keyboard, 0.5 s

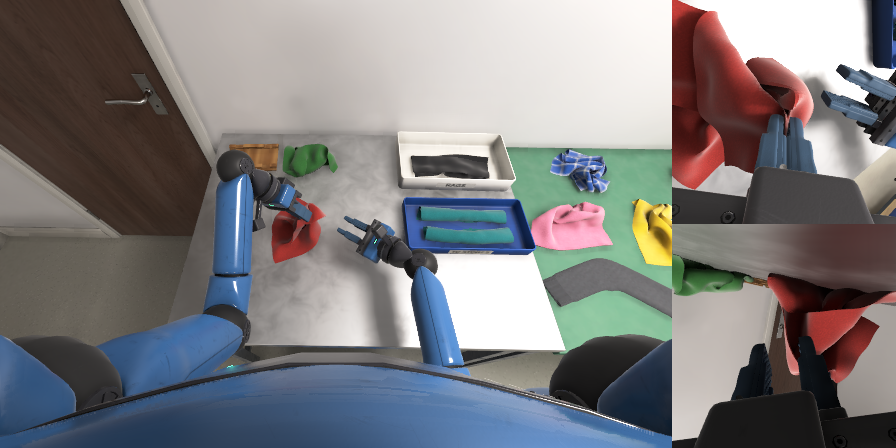R 28 705 397, -75 27 61, -51 36 -78, 26. L -81 665 407, 56 83 0, 75 -51 -42, 3. Base. Head 0 60. Camera 786, 0 87 50, 100 0 0

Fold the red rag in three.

R> a8 r1 s8 k7 e12 j11 L> r4 z3
